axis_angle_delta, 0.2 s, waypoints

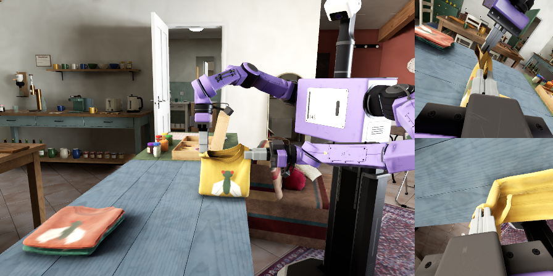R 652 -21 983, 6 12 -99, -51 -85 -13, 3. L 524 58 972, 85 -53 -3, -50 -82 27, 4. Base. Camera 1025 824 1197, -41 -89 -19, -91 41 0

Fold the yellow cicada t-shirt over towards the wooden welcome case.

right position: 0.2 1.6 0.0; rotation: -0.09 -0.20 0.98 1.6; gripper: 0.4
left position: 0.2 1.3 0.0; rotation: -0.15 -0.21 0.97 1.5; gripper: 0.5
base: -0.1 0.0 -0.3
